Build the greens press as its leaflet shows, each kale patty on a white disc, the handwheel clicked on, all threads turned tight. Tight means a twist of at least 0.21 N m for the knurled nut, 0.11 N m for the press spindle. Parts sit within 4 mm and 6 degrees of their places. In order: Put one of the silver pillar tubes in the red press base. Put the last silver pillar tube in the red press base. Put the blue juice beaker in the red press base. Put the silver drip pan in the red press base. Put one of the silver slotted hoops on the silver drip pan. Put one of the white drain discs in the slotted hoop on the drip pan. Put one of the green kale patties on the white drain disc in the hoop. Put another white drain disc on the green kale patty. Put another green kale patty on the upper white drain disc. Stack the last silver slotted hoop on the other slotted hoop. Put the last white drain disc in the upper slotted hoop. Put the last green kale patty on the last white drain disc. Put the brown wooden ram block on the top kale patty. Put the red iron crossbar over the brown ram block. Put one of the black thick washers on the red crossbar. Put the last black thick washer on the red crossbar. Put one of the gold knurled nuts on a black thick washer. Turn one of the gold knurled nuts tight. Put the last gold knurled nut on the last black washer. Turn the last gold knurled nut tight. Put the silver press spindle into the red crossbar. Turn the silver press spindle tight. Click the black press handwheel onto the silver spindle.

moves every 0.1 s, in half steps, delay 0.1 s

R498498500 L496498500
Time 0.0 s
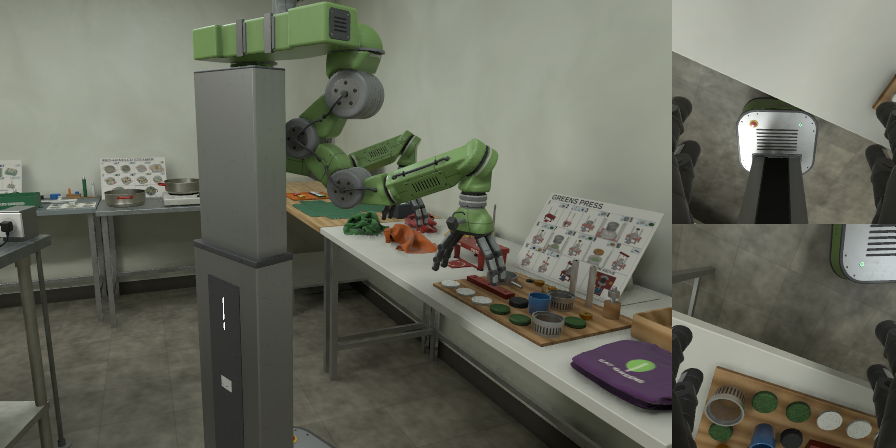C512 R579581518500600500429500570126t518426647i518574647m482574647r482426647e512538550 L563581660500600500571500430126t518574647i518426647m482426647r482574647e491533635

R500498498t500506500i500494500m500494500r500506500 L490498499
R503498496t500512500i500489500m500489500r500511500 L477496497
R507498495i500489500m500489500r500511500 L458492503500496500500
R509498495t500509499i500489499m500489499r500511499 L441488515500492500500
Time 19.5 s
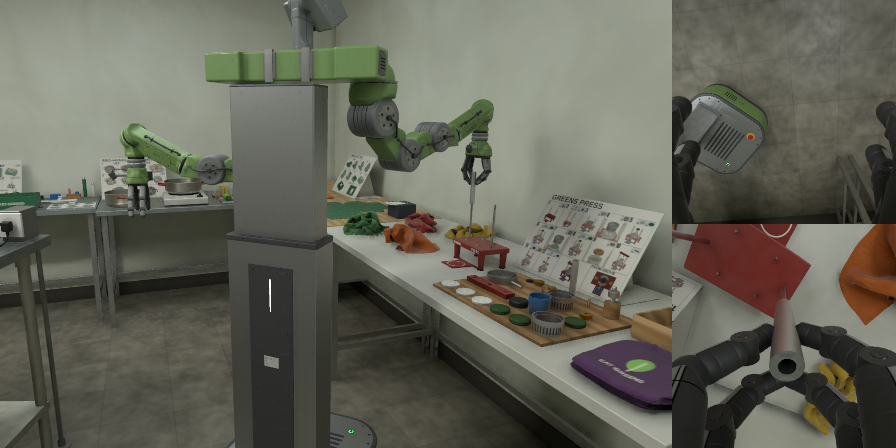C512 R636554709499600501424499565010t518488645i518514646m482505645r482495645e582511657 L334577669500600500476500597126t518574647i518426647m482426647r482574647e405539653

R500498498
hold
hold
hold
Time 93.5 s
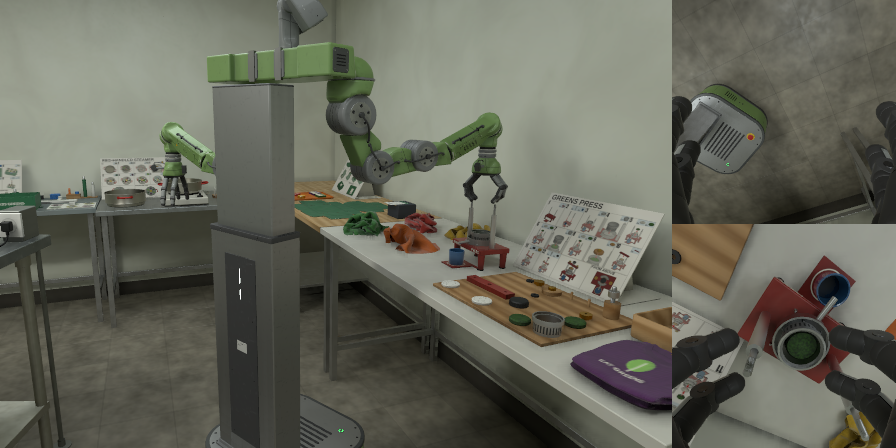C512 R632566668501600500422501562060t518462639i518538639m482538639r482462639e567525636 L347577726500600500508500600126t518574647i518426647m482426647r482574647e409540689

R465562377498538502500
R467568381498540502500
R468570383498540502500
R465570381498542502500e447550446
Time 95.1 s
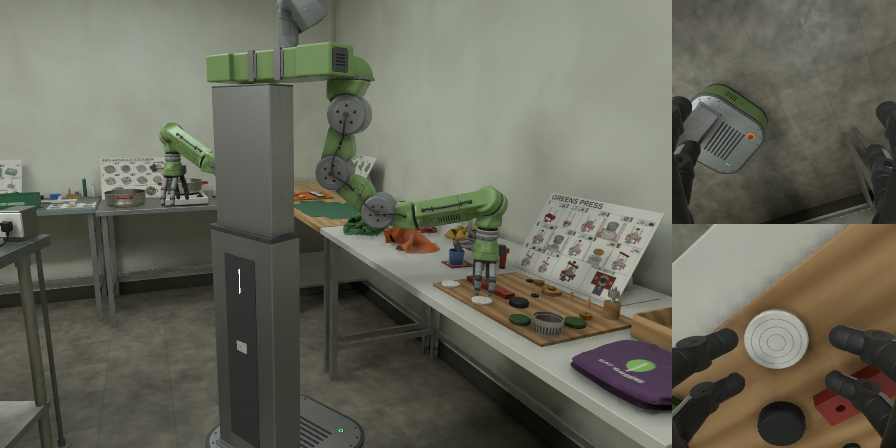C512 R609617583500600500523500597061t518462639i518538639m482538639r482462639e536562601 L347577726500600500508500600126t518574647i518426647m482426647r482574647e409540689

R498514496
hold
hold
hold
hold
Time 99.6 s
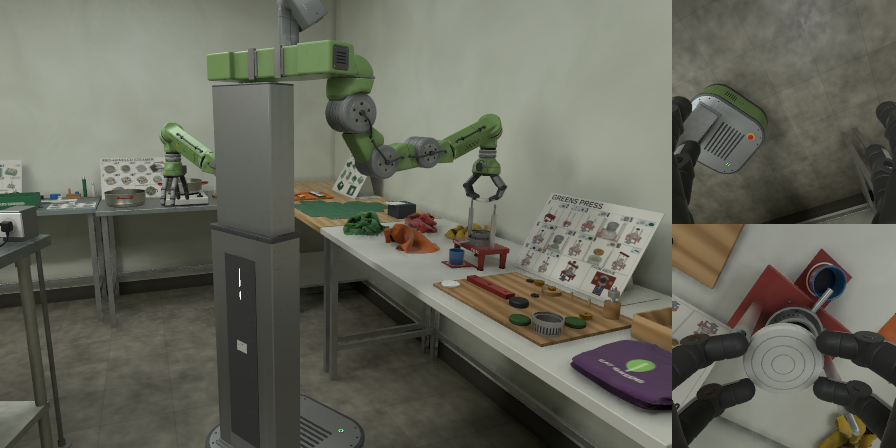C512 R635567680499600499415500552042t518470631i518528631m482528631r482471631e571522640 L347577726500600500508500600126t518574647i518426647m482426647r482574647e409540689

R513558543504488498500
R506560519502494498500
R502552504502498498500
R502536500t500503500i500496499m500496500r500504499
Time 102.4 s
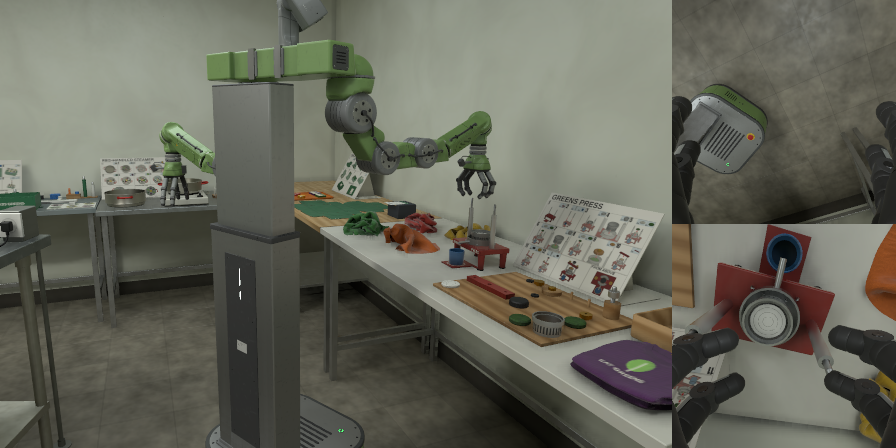C512 R629564691500600500451500587060t518462639i518538639m482538639r482462639e570523647 L347577726500600500508500600126t518574647i518426647m482426647r482574647e409540689

R476492503500548500500
R482496502500534502500
R490498499500520502500
R496498498
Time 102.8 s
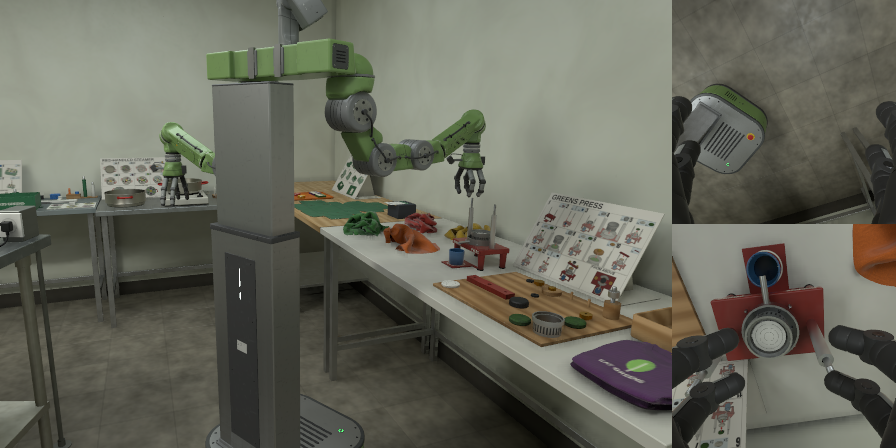C512 R625563692500600500481500598060t518462639i518538639m482538639r482462639e567525647 L347577726500600500508500600126t518574647i518426647m482426647r482574647e409540689

hold
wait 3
R500498496
R499498494
hold
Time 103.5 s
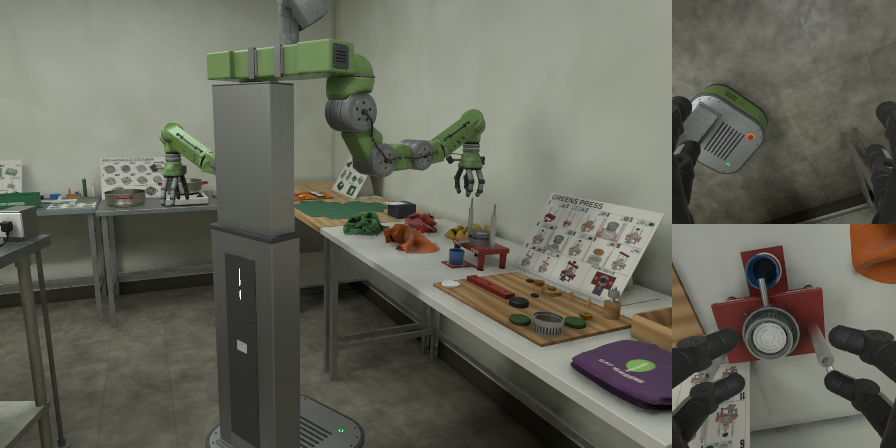C512 R624563692500600500483500598060t518462639i518538639m482538639r482462639e567525647 L347577726500600500508500600126t518574647i518426647m482426647r482574647e409540689

hold
hold
B502500500
B510501500
B523502499
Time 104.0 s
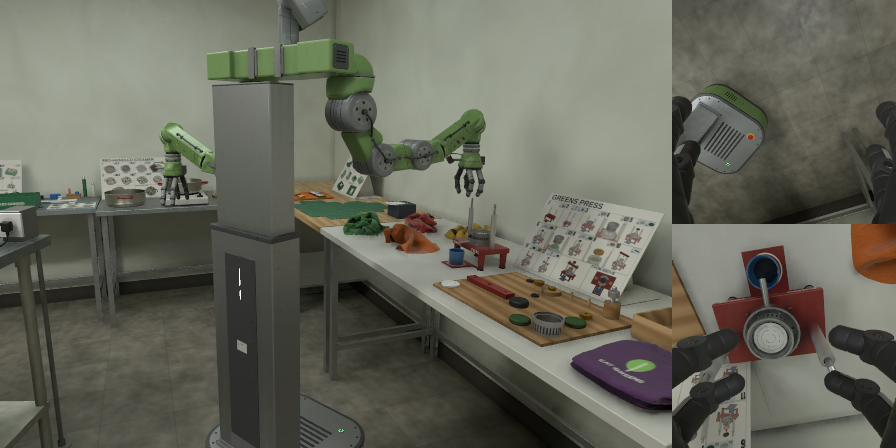C512 R624563692500600500483500598060t518462639i518538639m482538639r482462639e567525647 L347577726500600500508500600126t518574647i518426647m482426647r482574647e409540689

B536502499
B545503499
B549503499
B547503498
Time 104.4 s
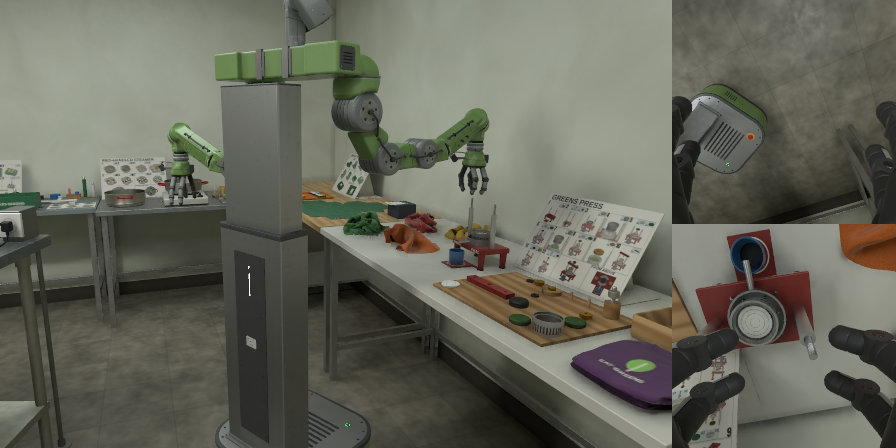C512 R632562701500600501483499599060t518462639i518538639m482538639r482462639e574525657 L354577736500600500508500600126t518574647i518426647m482426647r482574647e417540699

B541502499
B531502499
B517501500
hold
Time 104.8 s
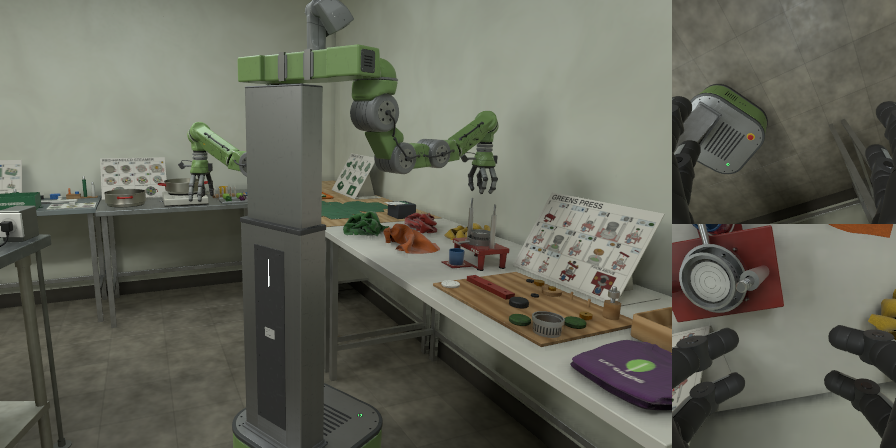C512 R644563716500600500483500599060t518462639i518538639m482538639r482462639e585525670 L367577752499600499508501600126t518574647i518426647m482426647r482574647e428540713

hold
hold
hold
hold
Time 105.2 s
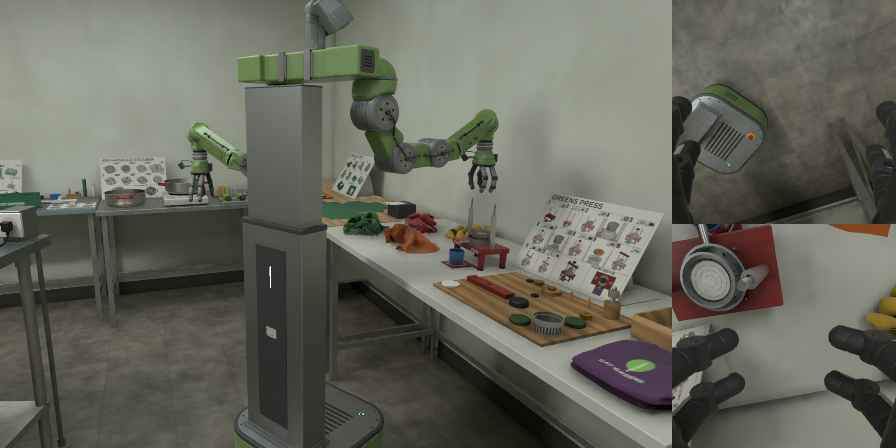C512 R643562715500600500483500599060t518462639i518538639m482538639r482462639e585525671 L366577751500600500508500600126t518574647i518426647m482426647r482574647e428540714

hold
hold
hold
hold
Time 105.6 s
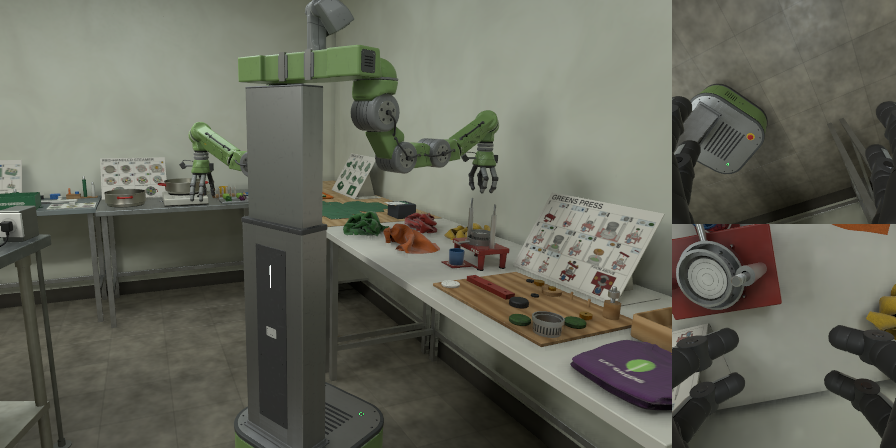C512 R644563716500600500483500599060t518462639i518538639m482538639r482462639e586525672 L367577752500600500508500600126t518574647i518426647m482426647r482574647e429540714

hold
R495496505500508500500
R494498515500516500500e499492508
R491510521500524500500e495498511
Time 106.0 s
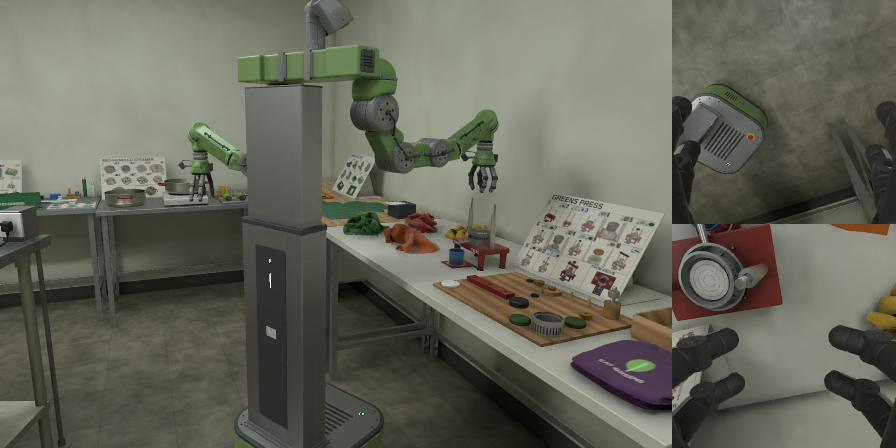C512 R643562716500600500485500599060t518462639i518538639m482538639r482462639e586525672 L366577752500600500508500600126t518574647i518426647m482426647r482574647e428540714

R489526522500526500500e491510511
R490554513500518500500e490530503
R495576505
R498604498
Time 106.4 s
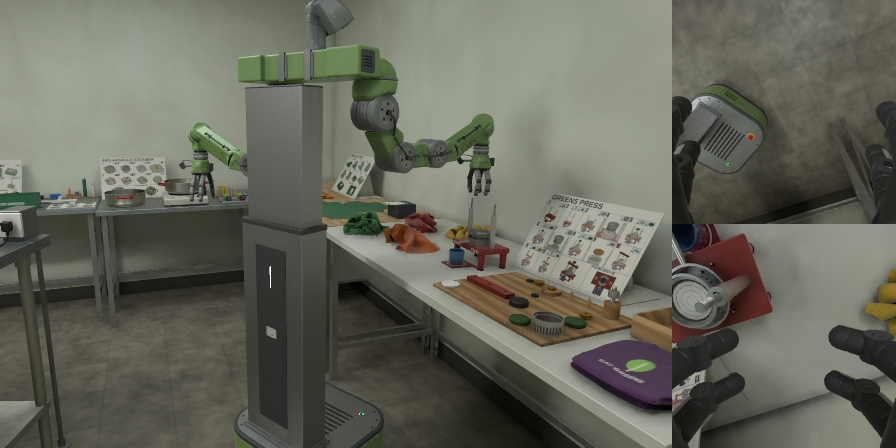C512 R642568720500600500501500600060t518462639i518538639m482538639r482462639e584527674 L367577752500600500508500600126t518574647i518426647m482426647r482574647e429540714

R500620496
R500632496
R500628498
R500620498
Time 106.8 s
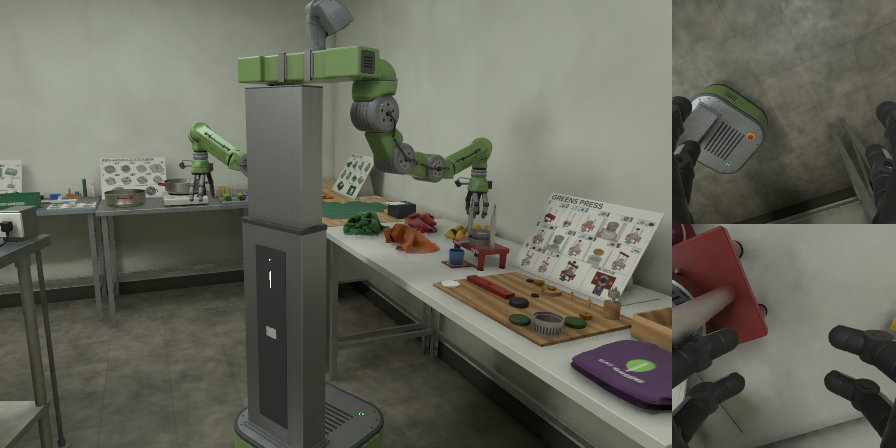C512 R641592720499600499501501600060t518462639i518538639m482538639r482462639e583539672 L367577752500600500508500600126t518574647i518426647m482426647r482574647e428540714

R500608496
R500588496
R495590493
R495600495
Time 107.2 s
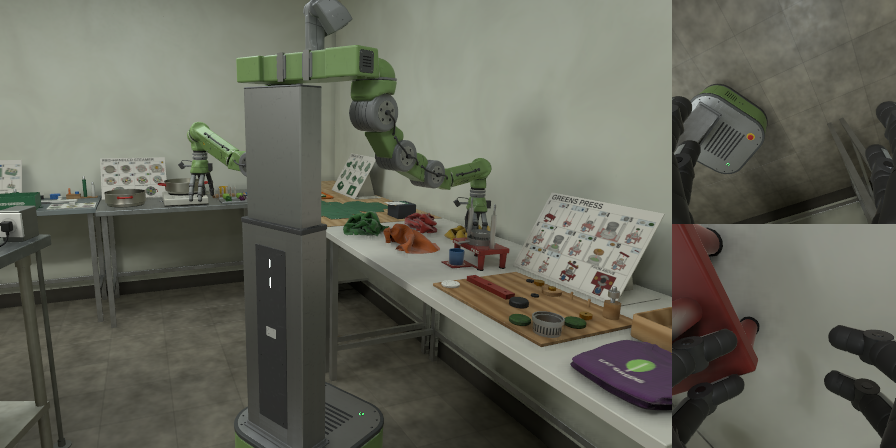C512 R642608721501600499502501600060t519462635i518538639m482538639r482462636e583543673 L365577751500600500508500600126t518574647i518426647m482426647r482574647e429540714

R496606497t500500506r500499505
R517514508500500502500t500500507i500499499m500499499r500499505 L521494509
Rt500501509r500499507
Rt500500506r500497505
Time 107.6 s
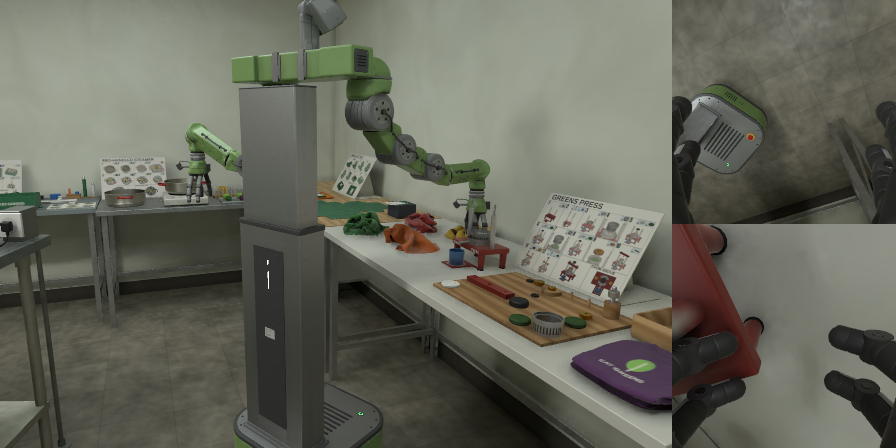C512 R642608720501600493502507600059t518463635i518538639m482538638r482464635e586538677 L365578751500600500508500600126t518574647i518426647m482426647r482574647e429541714

Rr500500501
Rt499502505r500501499
R495520493r500501498
R497520494
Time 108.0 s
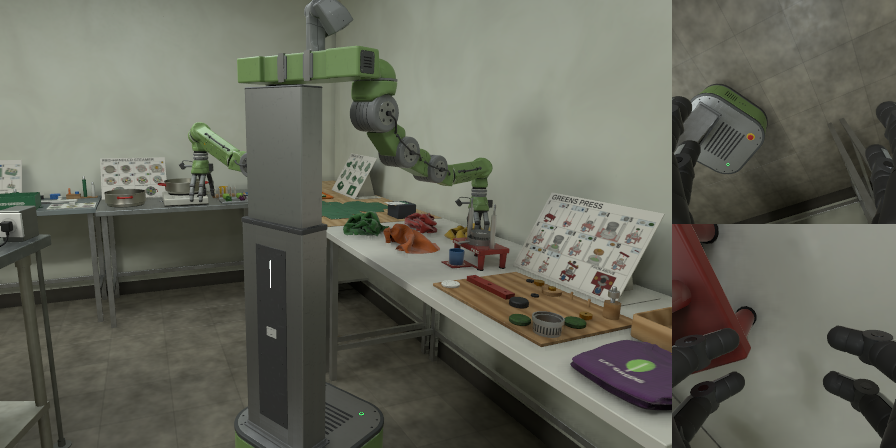C512 R645607722501600495502505600057t518464638i518537638m482537638r482462639e586539676 L366578752500600500508500600126t518574647i518426647m482426647r482574647e429541714

R498520496t500498502r500500499
R498520496 L504498502
R498516496
Rt500497502
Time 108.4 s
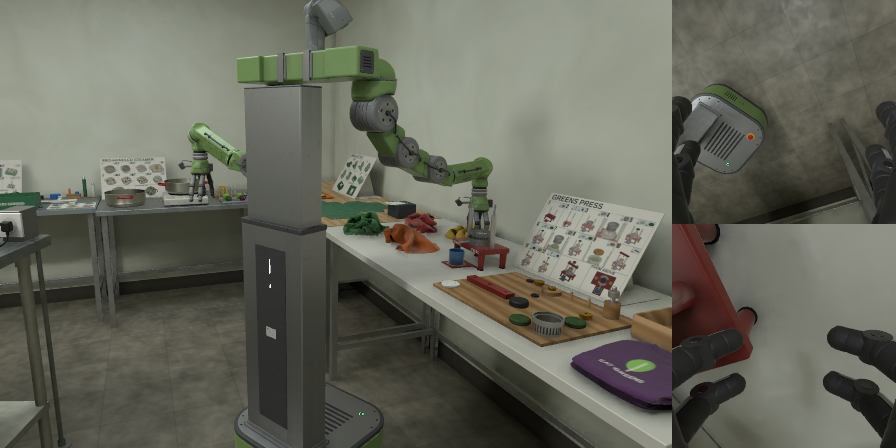C512 R645607722501600496502504600056t518465639i518537638m482537638r482463638e585540675 L366577752500600500508500600126t518574647i518426647m482426647r482574647e429541714

R497512494t500497501
hold
R497508494t501497501
R497506494
